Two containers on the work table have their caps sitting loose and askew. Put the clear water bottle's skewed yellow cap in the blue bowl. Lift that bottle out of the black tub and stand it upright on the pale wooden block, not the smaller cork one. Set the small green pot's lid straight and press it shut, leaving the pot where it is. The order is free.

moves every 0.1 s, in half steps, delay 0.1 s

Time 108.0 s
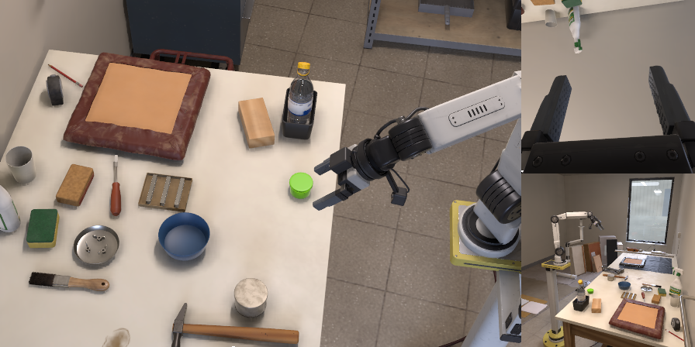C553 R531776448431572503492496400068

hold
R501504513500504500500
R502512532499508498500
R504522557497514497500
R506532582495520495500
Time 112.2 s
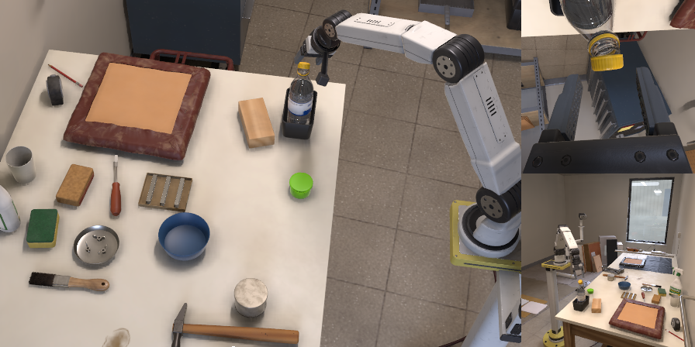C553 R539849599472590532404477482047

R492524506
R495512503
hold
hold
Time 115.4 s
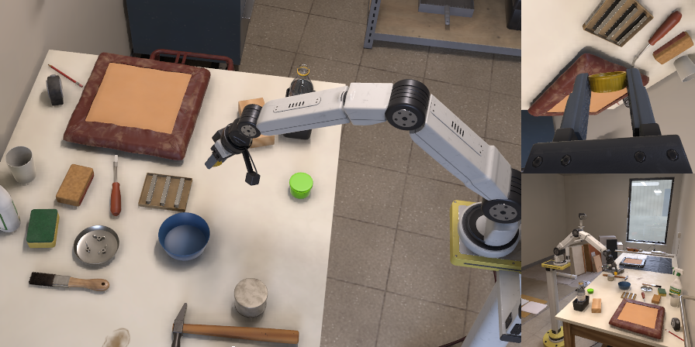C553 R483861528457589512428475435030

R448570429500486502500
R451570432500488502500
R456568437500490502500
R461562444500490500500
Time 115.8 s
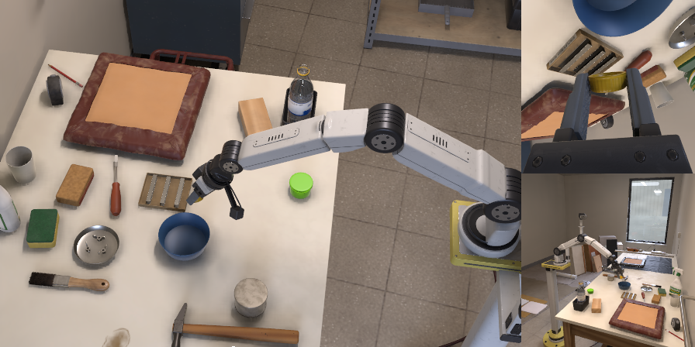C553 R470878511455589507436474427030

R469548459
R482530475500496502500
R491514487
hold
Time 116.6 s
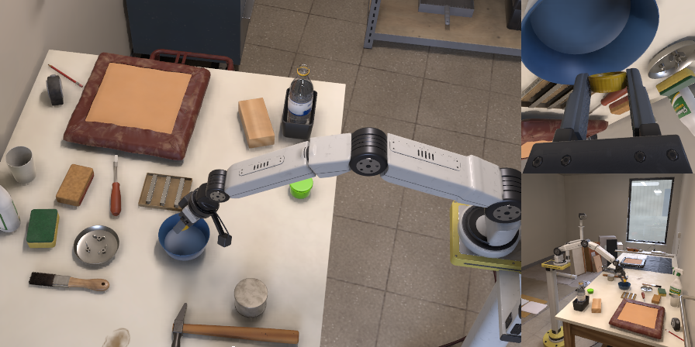C553 R463889501454589505441473424030

R502542500
R501542502
R501540502
R500530500
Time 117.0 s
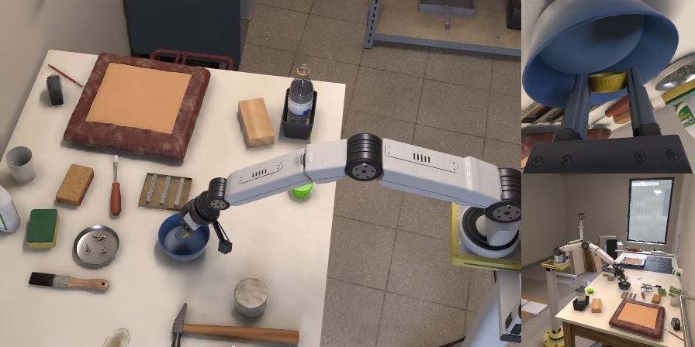C553 R464897501454589505441473424030

R500524500
R500520500500500500512
hold
R500504500
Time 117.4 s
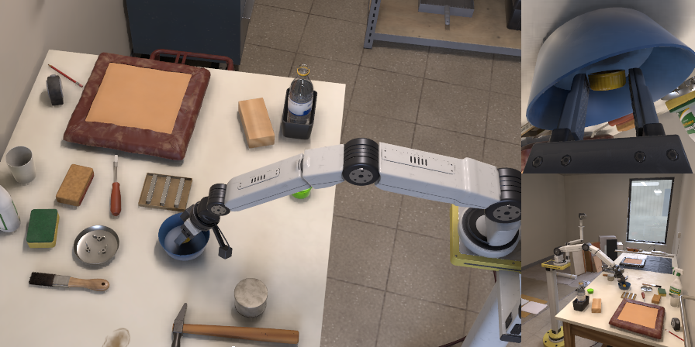C553 R464902501454589505441473424042

hold
hold
hold
R506482500
R514462502498502500500
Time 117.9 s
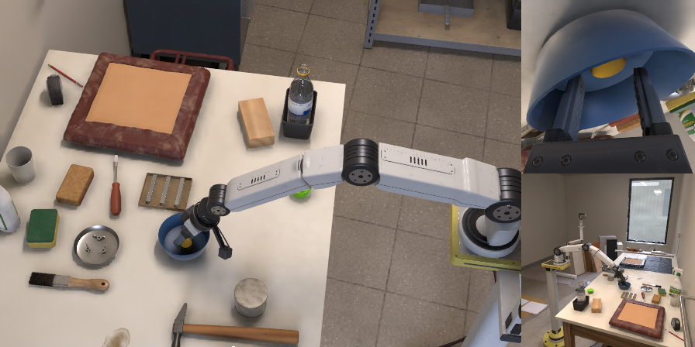C553 R464903501454589505441473424042

R519452505492512500500
R524452510486524498500
R525452515482530499500
R529452516482534499500
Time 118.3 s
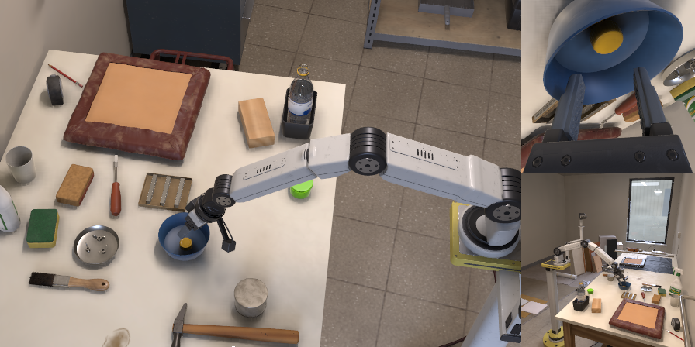C553 R467895502454589504436470429042

R536458520482534499500
R542466523482534499500
R544478524482534499500
R540486521482534499504
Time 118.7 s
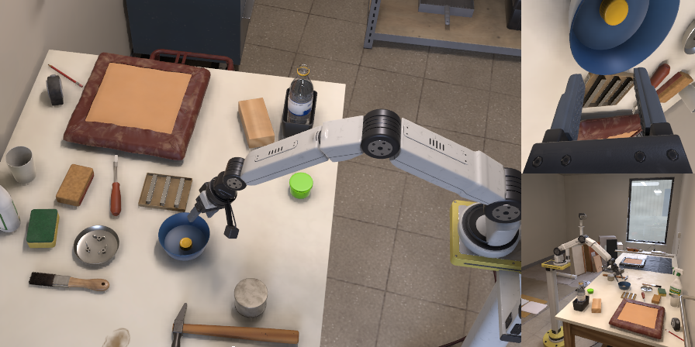C553 R474886506455589503421462451042

R540492523482534499500
R542494523482534499500
R544496522482534499500
R545500524482534499504
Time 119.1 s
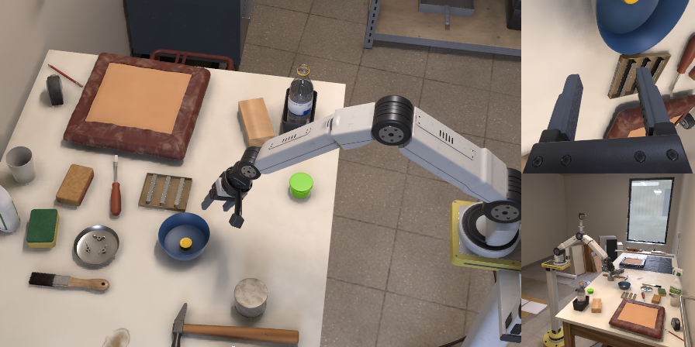C553 R484882511456590502412457482046

R547502525482534499500
R547502526482534499500
R547502525484534498500
R547504526484534498503
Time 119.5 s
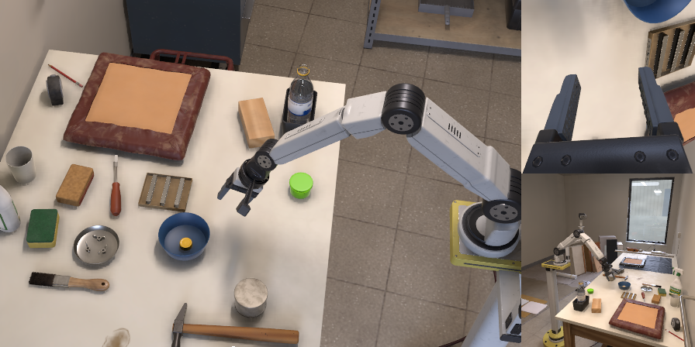C553 R492882516456590501410456507050

R547502526484534500500
R547504526482536499500
R547502525484536500500
R547504525484534500504
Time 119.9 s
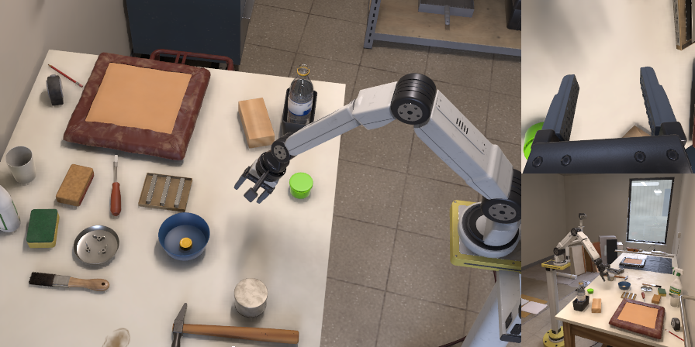C553 R504883522457590500417460538053

R547502525484534500500
R547504526484534498500
R545502524484534500500
R545502524484536500504
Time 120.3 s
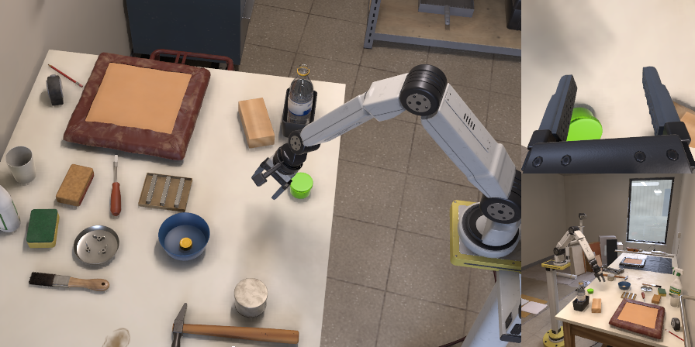C553 R512884526457590500428466560057

R545502526484536500500
R545504524484534500500
R545504524484534500500
R544502524484536500503
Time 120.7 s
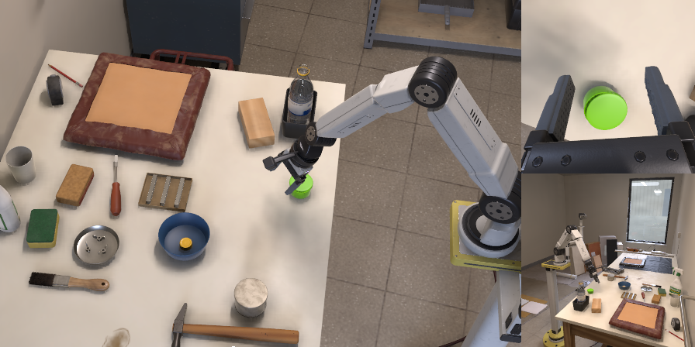C553 R522884532457590500446474580061

R542504523485536500500
R542504523485534500500
R538506522484534500500
R532508519484536500504
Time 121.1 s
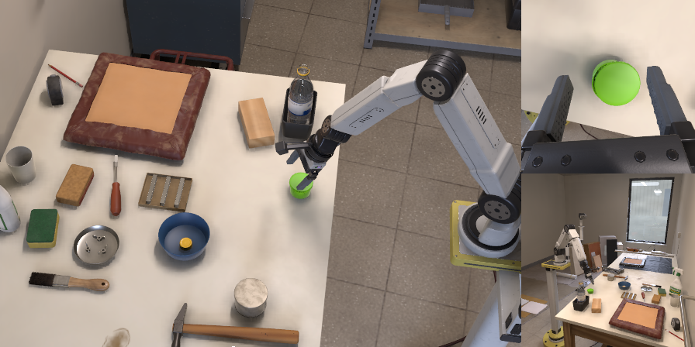C553 R532885537457590501472486595064

R531512516484536500500
R527514517484534500500
R517524515484532500500
R508532510484528500500
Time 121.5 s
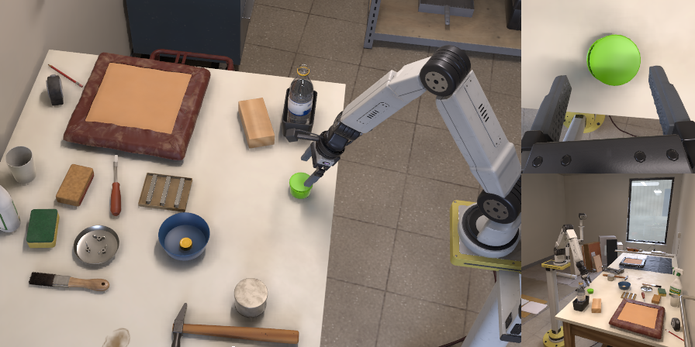C553 R539887541457590501497498600068

R499530506487520501500
R493522502492512500500
R494512500496506501500
hold
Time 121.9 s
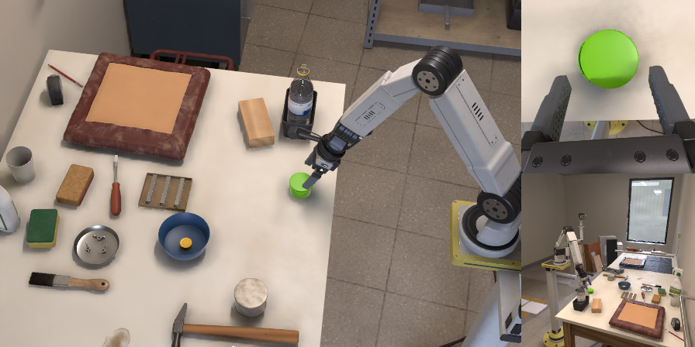C553 R539892543457590499512507599068

R500500500500500500500
hold
hold
hold
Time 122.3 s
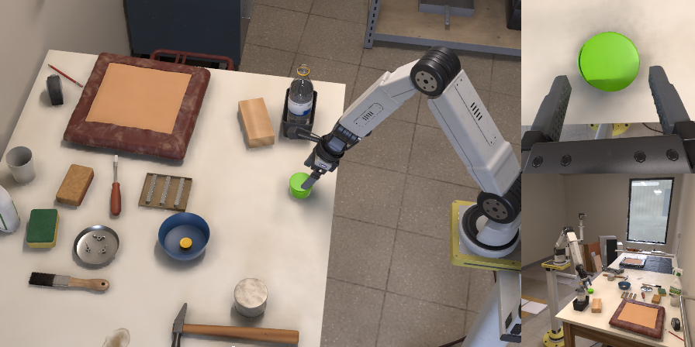C553 R539893543457590499514508599068

R496510499
R492522500500502500500
R490526499
R488526499
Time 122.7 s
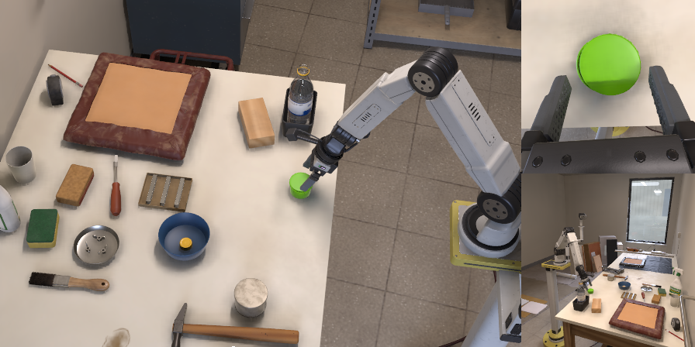C553 R538896543457590499515508599068

R488524499
R490522499
R494512500
hold
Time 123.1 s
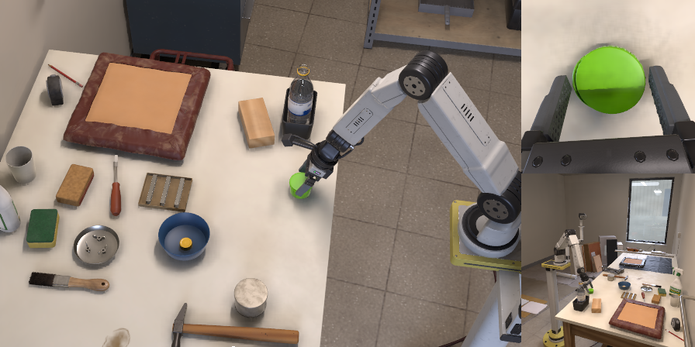C553 R536901543457590499515508599068

hold
R500500500500500500493
hold
hold
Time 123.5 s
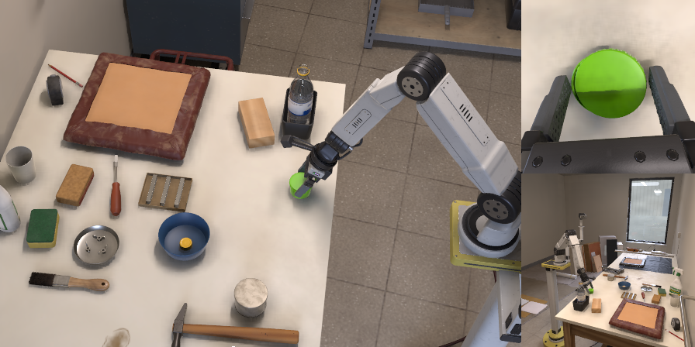C553 R535901542457590499515508599068

hold
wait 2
R500502500500500500493
R500504500
R500506500498500500500
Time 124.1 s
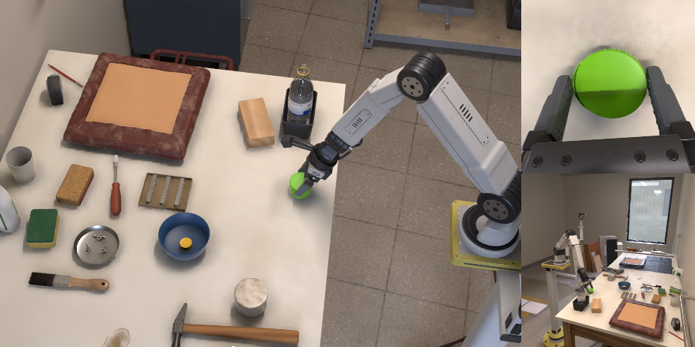C553 R535901542457590499515508599063

R500510498496500499500
R500512498496500501500
R499514498496500501500
hold
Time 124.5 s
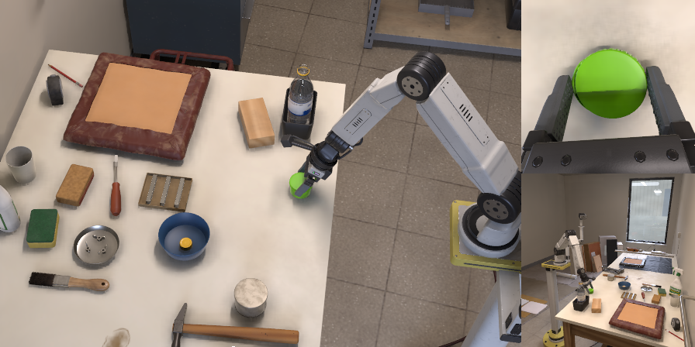C553 R535901542457590498515509598063

hold
R500516498
hold
hold
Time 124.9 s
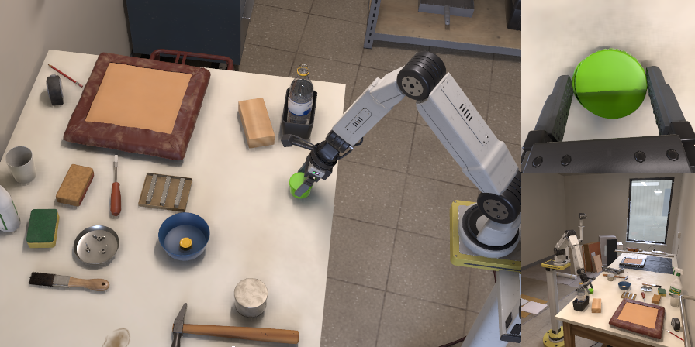C553 R535901542456590497515511598063

R501516496499500498500
hold
hold
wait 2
R501516496496500499500
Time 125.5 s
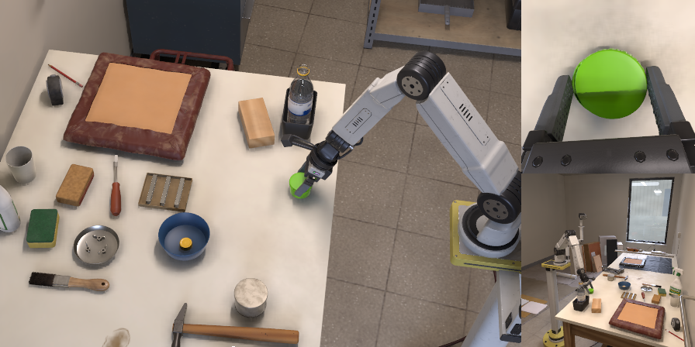C553 R535901542456590497515511598063

hold
hold
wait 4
R501516494
hold
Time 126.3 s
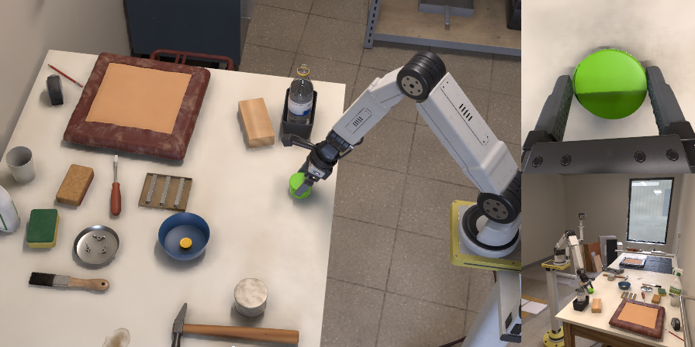C553 R535901542455589496515512598063

R501516494497500497500
hold
hold
hold
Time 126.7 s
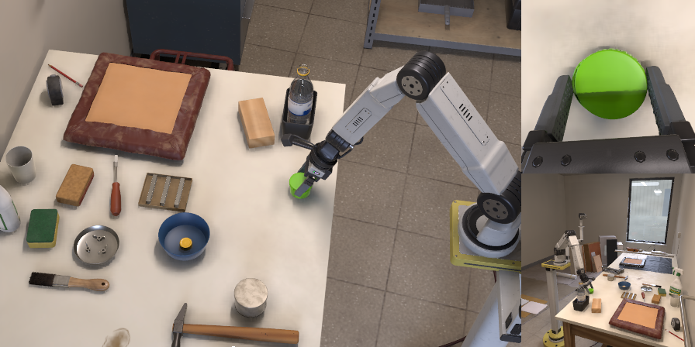C553 R535902542456589495515513598063

hold
hold
R501516494
hold
hold
R501516494496500499500
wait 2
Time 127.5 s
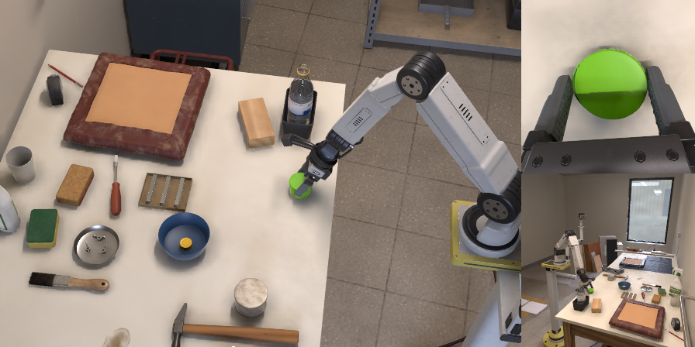C553 R535902542455589495515513598063

R501516494
hold
hold
R502516492
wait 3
R502518492497498497500
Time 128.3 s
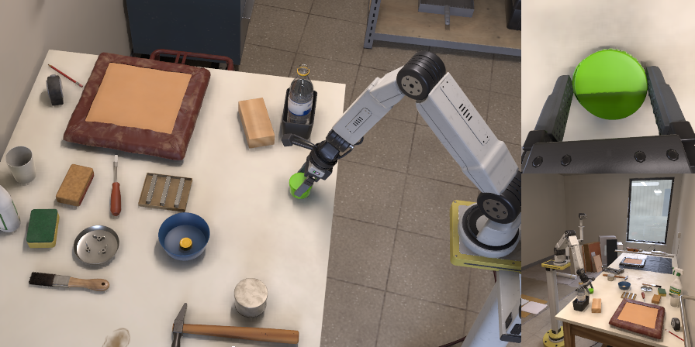C553 R535902542455589495515513598063

hold
R502516492496500499500
hold
hold
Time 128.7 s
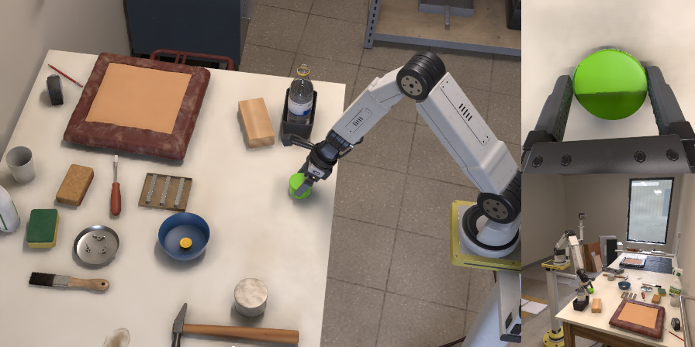C553 R535902542455589494515514598063

hold
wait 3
R502518492
R502518492497498497500
hold
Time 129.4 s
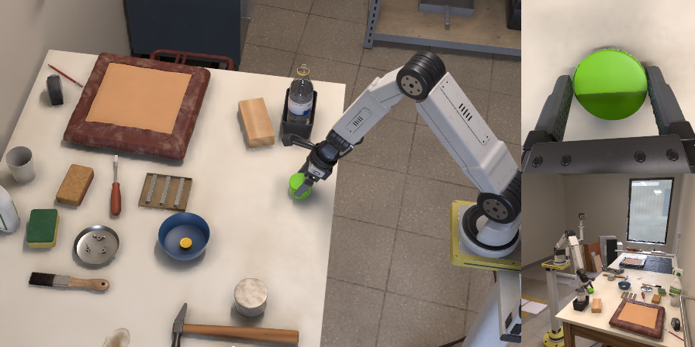C553 R535902542455589494515515598063

hold
hold
hold
R502518492497500497500
hold
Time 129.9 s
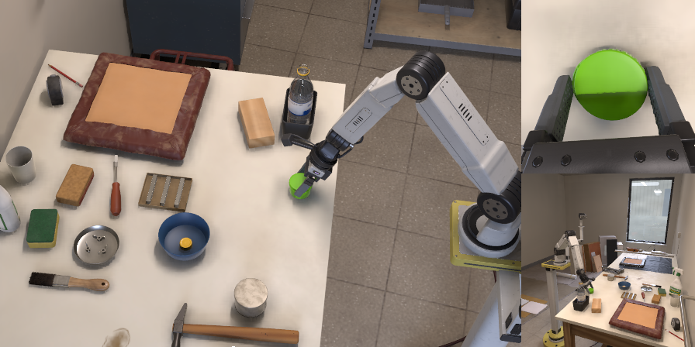C553 R535902542455589493515515598063

hold
hold
hold
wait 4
R504518493496500499500
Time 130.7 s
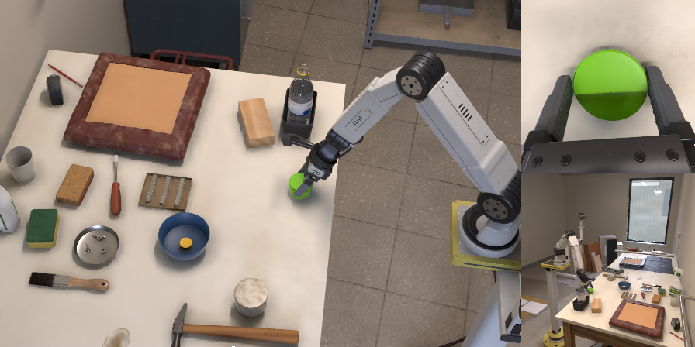C553 R535902542455589492515516598063

hold
hold
hold
hold
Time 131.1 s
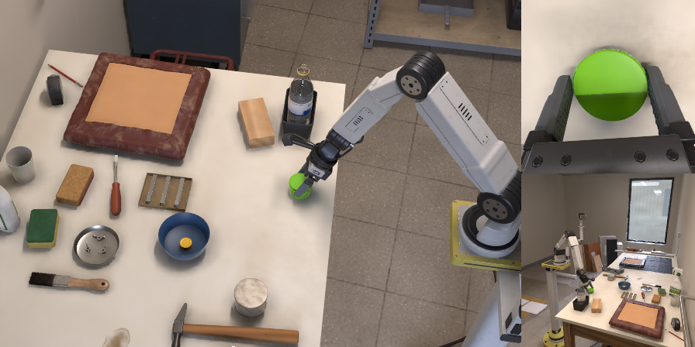C553 R535902542454588491515517597063

R504516493499498496504
hold
hold
R504518493499500498500
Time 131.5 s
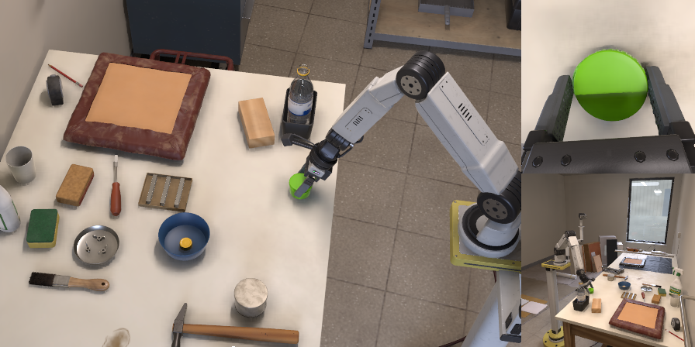C553 R535902542455589491515517597063

hold
R499506498500500500505
hold
hold
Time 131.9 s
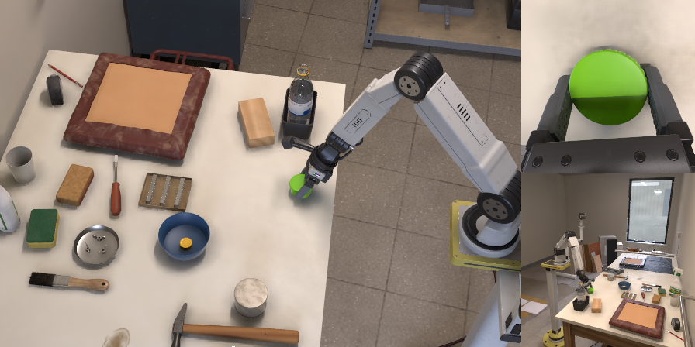C553 R536904541456589491515518597060

hold
hold
R500504498
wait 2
R502500500502500499490
R503494503509500498500
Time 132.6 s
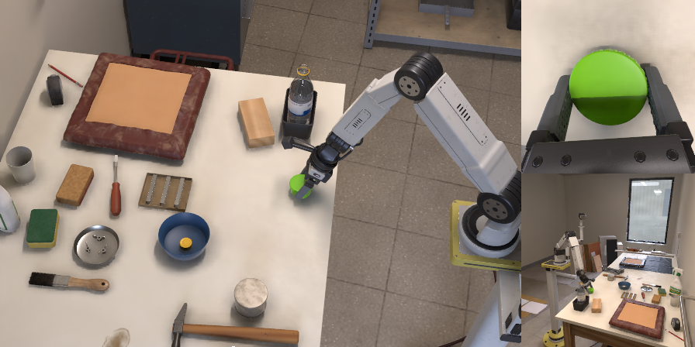C553 R535904541455589491515517597060

R503492505517500498500
R500492506521500497500
R499496504519500497500
R500498502515500498500
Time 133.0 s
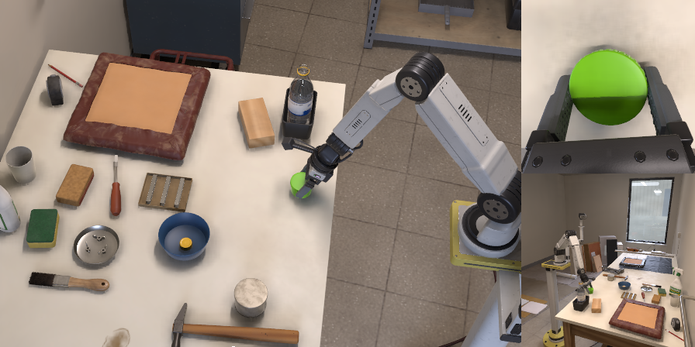C553 R536902542457590500515507599059

hold
hold
hold
R500498500493500502500
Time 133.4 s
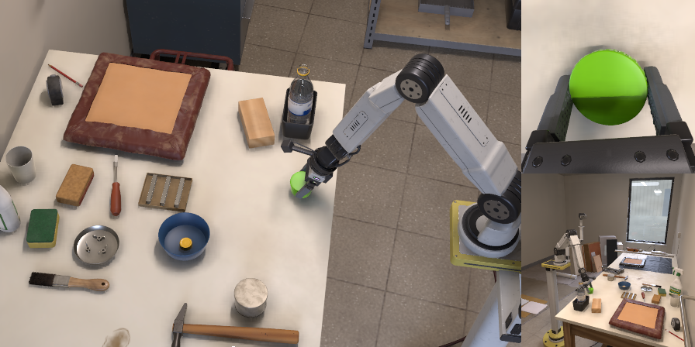C553 R536902542458590506515500599059

R502496500489500503500
R502496499487500503500
R500498498489500503500
R500502500491500502500
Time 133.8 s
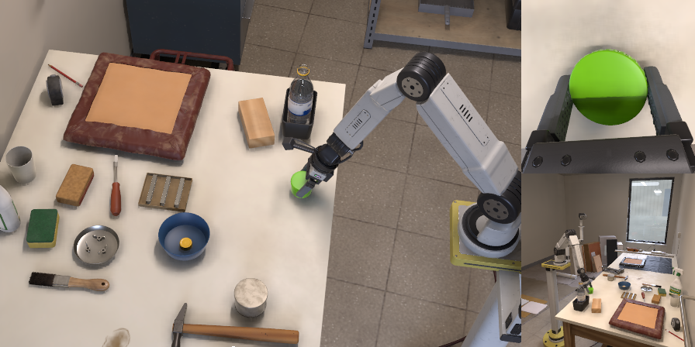C553 R536902542456590500515507599059

R500506500
R500510500
R500512500
R500514500
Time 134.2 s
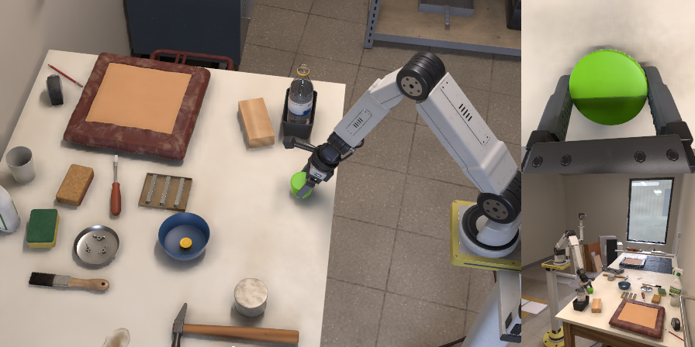C553 R536903542456590497515511598059

R502520500
R500518500
R500514498
R500514498
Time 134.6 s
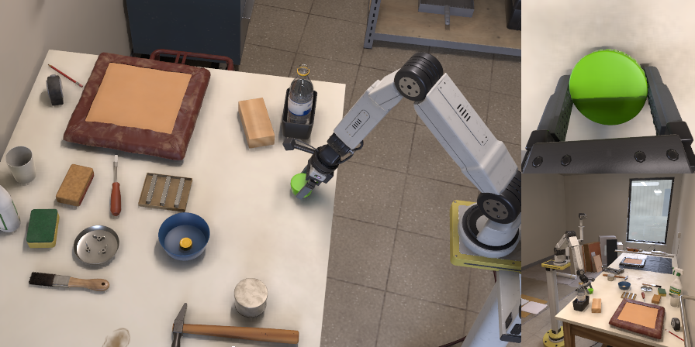C553 R536904542455589497515511598059

R500512498
R500504498
R500494498
R500490498
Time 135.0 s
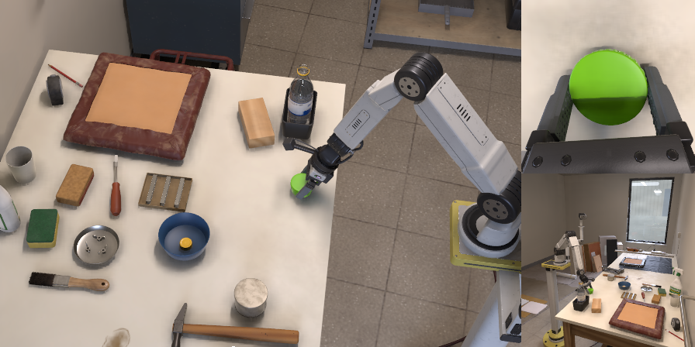C553 R536904542455589497515511598059

R500490500
hold
hold
hold
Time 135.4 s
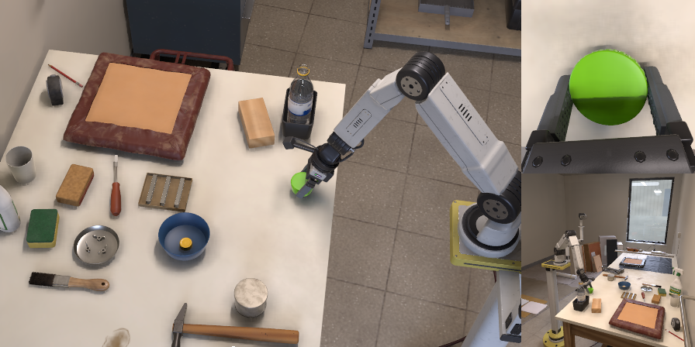C553 R536903542456590497515511598059

R497506497
R495510497500500500510
R497508497
hold
hold
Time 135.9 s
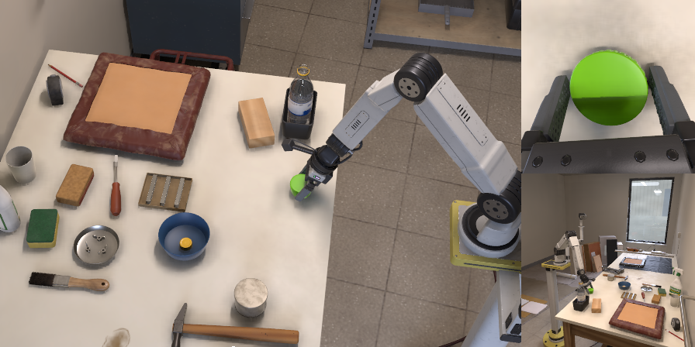C553 R536904541456590497515511598068

hold
hold
R508484500
R514466502
R516442508502502500500
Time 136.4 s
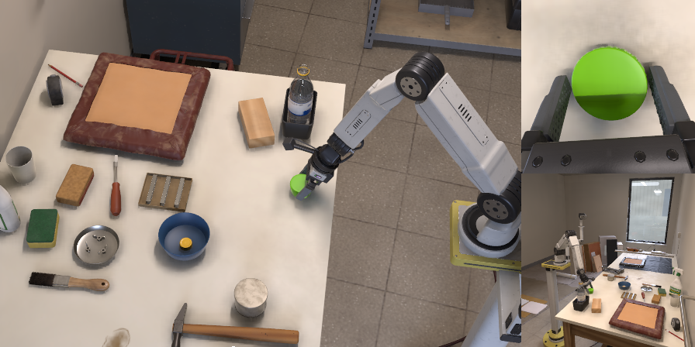C553 R537902541456590497515511598068

R513424514502504500500
R508410518502506499500
R503406521502508499500
R501404529502512499500
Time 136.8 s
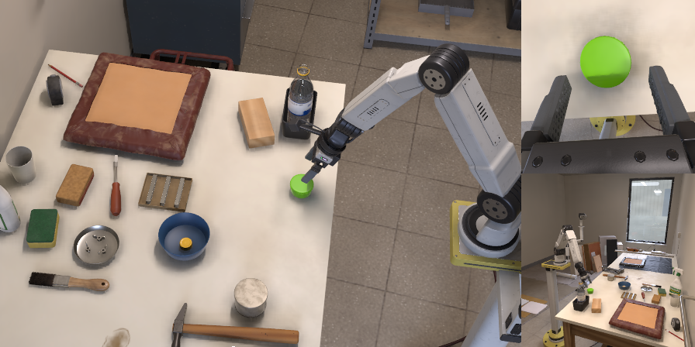C553 R539885544456590500518509598068

R503404538502514499497
R504408550504514499500
R504416559504516499495
R503422569504518499500
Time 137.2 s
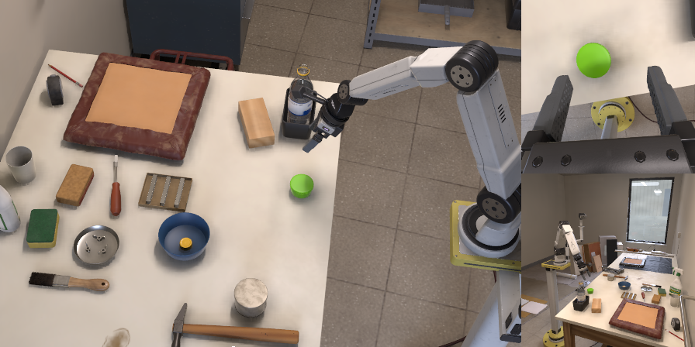C553 R540865553457590507527506596060

R505426576502520499496
R506432582502520499500
R507440586504520499497
R505454594504520499500
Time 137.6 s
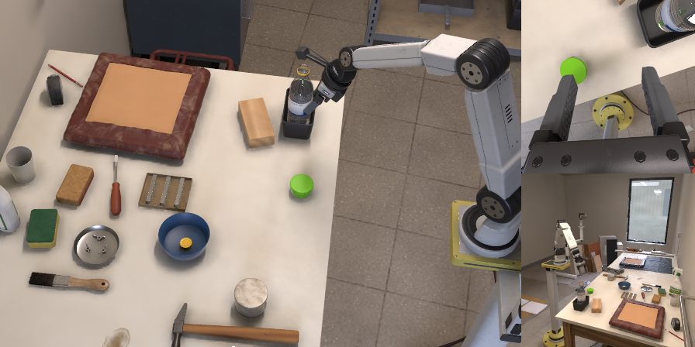C553 R540852567459590513539504592056

R502470598504520499500
R498492595502518499500
R497510584502514499497
R496516563502510499500
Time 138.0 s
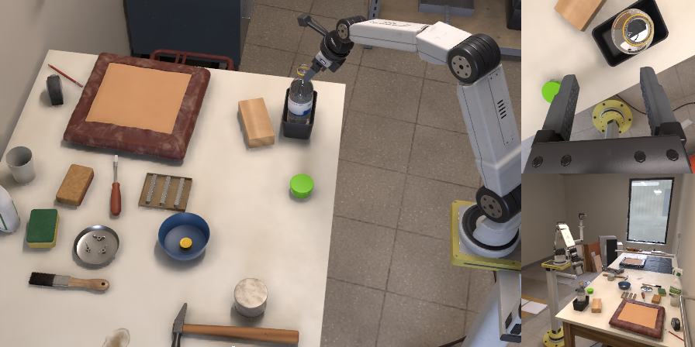C553 R541845589462590522553501585050

R496512540502506499500
R497506520502504500500
hold
hold
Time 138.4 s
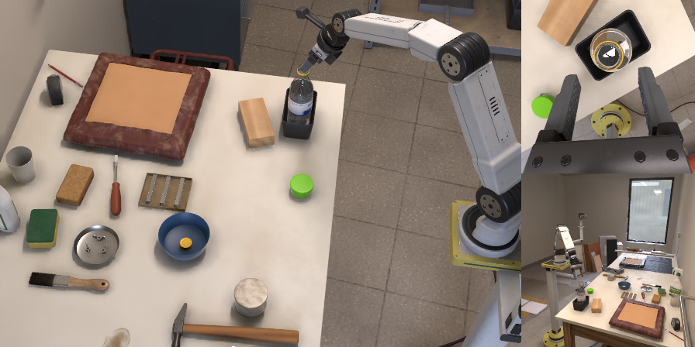C553 R540847597464590524556500583050

hold
R495516503500500500497
R488532505500500500496
R485540509
R485538509
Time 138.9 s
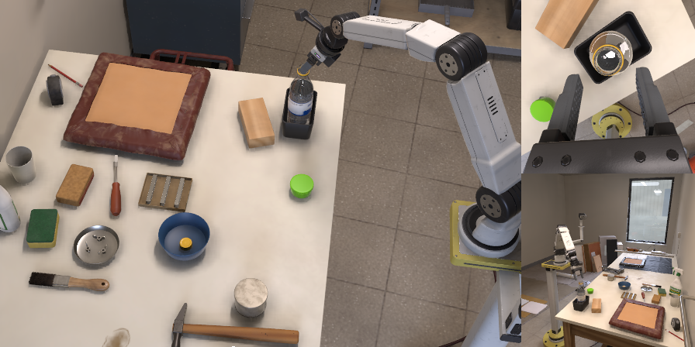C553 R539851598464590525557500582046

R488534507
R490526508
R493514504
hold
